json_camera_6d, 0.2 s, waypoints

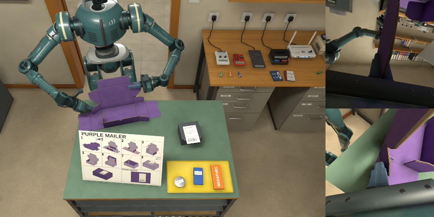R -436 -1 1648, 63 25 73, 67 30 -68, 0. L -195 -135 1586, -97 17 -16, 24 78 -58, 2. Base. Camera 2269, 2 -59 -81
{"right": {"position": [-0.436, -0.001, 1.648], "rotation": [0.390, -0.921, -0.023, 0.669, 0.301, -0.679], "gripper": 0.000}, "left": {"position": [-0.195, -0.135, 1.586], "rotation": [-0.023, 0.603, 0.797, 0.236, 0.778, -0.582], "gripper": 0.002}, "base": [0.000, 0.000, 0.000]}

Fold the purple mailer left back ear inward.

{"right": {"position": [-0.394, 0.020, 1.635], "rotation": [0.235, -0.972, -0.023, 0.914, 0.229, -0.334], "gripper": 0.000}, "left": {"position": [-0.197, -0.129, 1.593], "rotation": [-0.028, 0.606, 0.795, 0.230, 0.778, -0.585], "gripper": 0.000}, "base": [0.000, 0.000, 0.001]}
